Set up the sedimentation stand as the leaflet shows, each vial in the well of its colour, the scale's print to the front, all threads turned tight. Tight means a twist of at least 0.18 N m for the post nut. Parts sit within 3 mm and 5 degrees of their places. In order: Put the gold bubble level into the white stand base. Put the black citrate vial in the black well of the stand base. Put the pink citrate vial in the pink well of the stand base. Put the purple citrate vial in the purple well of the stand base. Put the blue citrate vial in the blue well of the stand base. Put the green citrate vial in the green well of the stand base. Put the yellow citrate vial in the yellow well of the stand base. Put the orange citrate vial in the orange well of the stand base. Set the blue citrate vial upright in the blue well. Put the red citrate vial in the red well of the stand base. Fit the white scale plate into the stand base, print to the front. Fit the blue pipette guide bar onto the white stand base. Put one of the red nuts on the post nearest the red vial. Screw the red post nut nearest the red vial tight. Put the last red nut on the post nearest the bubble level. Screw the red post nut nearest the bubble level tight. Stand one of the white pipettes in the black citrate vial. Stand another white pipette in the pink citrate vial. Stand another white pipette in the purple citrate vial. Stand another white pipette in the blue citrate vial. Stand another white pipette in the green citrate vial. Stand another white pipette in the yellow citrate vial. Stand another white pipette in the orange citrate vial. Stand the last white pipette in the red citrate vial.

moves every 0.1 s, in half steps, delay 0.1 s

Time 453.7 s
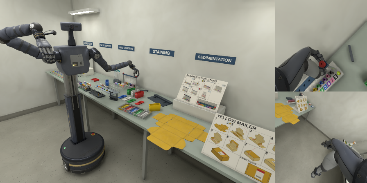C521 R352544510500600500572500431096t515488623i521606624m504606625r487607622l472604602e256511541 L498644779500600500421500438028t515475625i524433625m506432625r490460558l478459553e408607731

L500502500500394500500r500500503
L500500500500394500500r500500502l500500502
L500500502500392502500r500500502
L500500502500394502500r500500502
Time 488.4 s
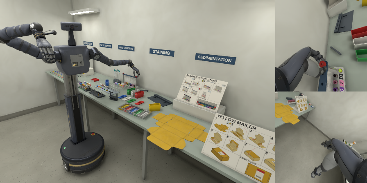C521 R352544510500600500572500431096t515488623i521606624m504606625r487607622l472604602e256511541 L498644779500600500402500520019t518471624i524436625m505438625r490458556l478458551e412591740

L500498498502464500500t500502500i500496500m500496500
L498500500500446500500t500502500i500496500m500496500e453516508
L498500500500432500500t501502500i500498500e456520504
L498502498500420500500e473534488
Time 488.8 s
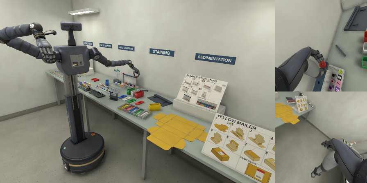C521 R352544510500600500572500431096t515488623i521606624m504606625r487607622l472604602e256511541 L498644779500600500401500490026t517474624i524432625m505434625r490458556l478458551e406593741

L500500498500412500500t499501500m500499500r500501502l500500502
L502500500500410500500t498501500m501499500r500501506l500501504
L502500502500410500500m501499500r500501505l501503504
L502500500500408500500t498501500m501499500l500501504
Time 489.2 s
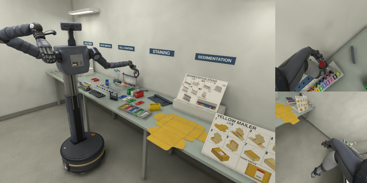C521 R352544510500600500572500431096t515488623i521606624m504606625r487607622l472604602e256511541 L498644779500600500432500427028t516475624i524432625m506432625r490460561l478460554e405601737

L500500500500416500500r500500502l500500502
L500498502500438500500r500500502l500500502
L498500502500462502500r500500502
L498500500500482502500r500500502l500500502
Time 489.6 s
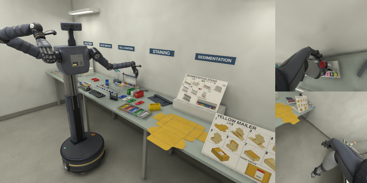C521 R352544510500600500572500431096t515488623i521606624m504606625r487607622l472604602e256511541 L499644779500600500472500404029t515475624i524432625m506431625r490460563l478460557e413602733

Lr500500502
Lr500500502l501500501
Ll501501501
L502500500500502500500t500495500i500504500m500504500
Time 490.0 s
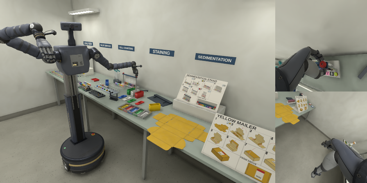C521 R352544510500600500572500431096t515488623i521606624m504606625r487607622l472604602e256511541 L498644779500600500475500403029t515475624i524432625m506431625r490460566l479460559e414602732

L502500500500504500500
L500500500500506500500t500495500i500504500m500504500
L498500500500508500500t500495500i500504500m500504500
L498500500500512500500t500498499i500501500m500501500
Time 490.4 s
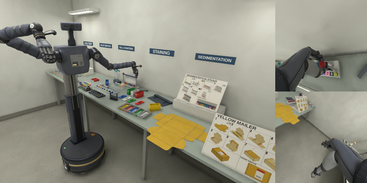C521 R352544510500600500572500431096t515488623i521606624m504606625r487607622l472604602e256511541 L498644779500600500471500404020t515471625i524436625m506435625r490460566l479461559e413602733

L498500500500522500500t501487496i499505498m499505498r500500499l500500499
L500500500500534500500t502476491i498510496m499510495r500500497l500500497
L500500500500548500500t501475491i498511496m499511495l501500497
L500498502500562500500t501474490i498512496m500512495r500500497
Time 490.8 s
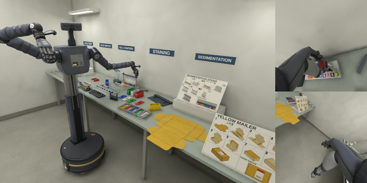C521 R352544510500600500572500431096t515488623i521606624m504606625r487607622l472604602e256511541 L498644779500600500449500414017t518469624i523437625m505437624r490460563l479461557e408602735

L500498502500568500500t499474489r500500497l501499498
L500498502500568498500l500500498
L500498500500568498500i499513496m500510496r500500497l500500498
L502498500500568500500t495474490l500500498
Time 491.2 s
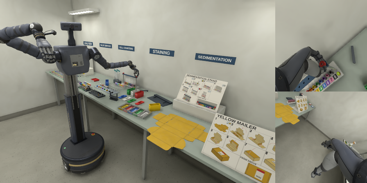C521 R352544510500600500572500431096t515488623i521606624m504606625r487607622l472604602e256511541 L498644779500600500414500449016t521468624i523436625m506438624r491460560l479461554e402599738

L502498500500564500500t494475490i499514495r500499497l500499498
L502498500500552498500
L502498498500530498500t491475489m500508496l500499498
L502498498500512500500t490474489r499499499
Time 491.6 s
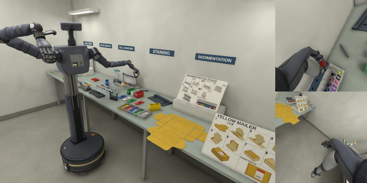C521 R352544510500600500572500431096t515488623i521606624m504606625r487607622l472604602e256511541 L498644779500600500402500482015t522468624i524437625m505440624r491459557l479459552e404596740

hold
Lt489475489r499499499l500499499
hold
Lt488475489r500498499
hold
Lt488475489i497512496m501509496
L500500500500500500500
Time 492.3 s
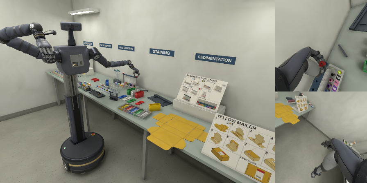C521 R352544510500600500572500431096t515488623i521606624m504606625r487607622l472604602e256511541 L498644779500600500401500484015t520468624i524438625m505438624r490457556l478458551e404596740

Lt487475489i498511496
hold
hold
Lt495482493i498508497m500508496
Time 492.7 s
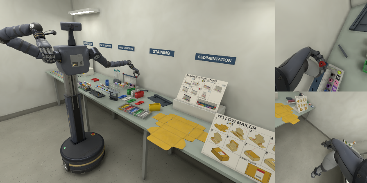C521 R352544510500600500572500431096t515488623i521606624m504606625r487607622l472604602e256511541 L498644779500600500401500483015t520468624i524438624m505437624r490457556l478458550e404596740

Lt496494498i499503499m500503499
Lt500501500i500499500m500499500
Lt499502500i500498500m500498500
Lt499502500i500497500m500496500
Lt499503500i500496500m500496500
hold
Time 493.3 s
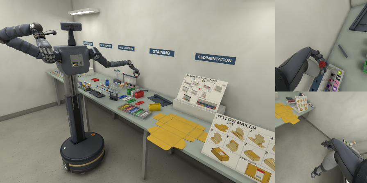C521 R352544510500600500572500431096t515488623i521606624m504606625r487607622l472604602e256511541 L498644779500600500401500483022t520471624i524435625m504434624r490457556l478458550e404596740

Lt499502500i500499500m501500500
Lt498502500m501500500r500502504l500501503
Lt497502501i500499501m501499501r500501503
L500500500t497502501r500502507l501502506
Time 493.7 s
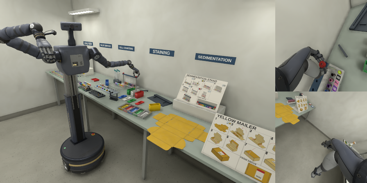C521 R352544510500600500572500431096t515488623i521606624m504606625r487607622l472604602e256511541 L498644779500600500401500484027t518474624i524433625m506432625r490458559l478459553e404596740

Lt497501500i499499500r500500504l500501503
Lr500500504
Lr500500502l500500502
Lr500500502
L500500500500498500500
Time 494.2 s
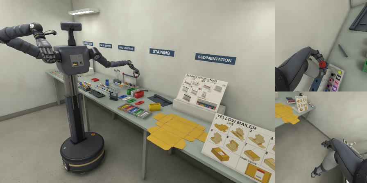C521 R352544510500600500572500431096t515488623i521606624m504606625r487607622l472604602e256511541 L498644779500600500401500484029t515475624i523432625m506432625r490459564l478460558e404596740

L500498500500488500500r500501501l501500502
L500498500500474500500r500501501
L500498502500458500500
L498500500500444500500
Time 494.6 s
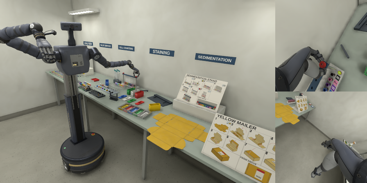C521 R352544510500600500572500431096t515488623i521606624m504606625r487607622l472604602e256511541 L498644779500600500406500466029t515475624i523432625m506432625r490460566l479461559e403597740

L500500498500432502500
L502500500500424500500
L502500500500420500500
L500500500500422500500
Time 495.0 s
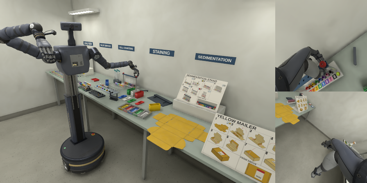C521 R352544510500600500572500431096t515488623i521606624m504606625r487607622l472604602e256511541 L498644779500600500437500422029t515475624i523432625m506432625r490460566l479460559e405601736

L502498500502440500500
L500500500500460500500
L498500500500480502500
hold
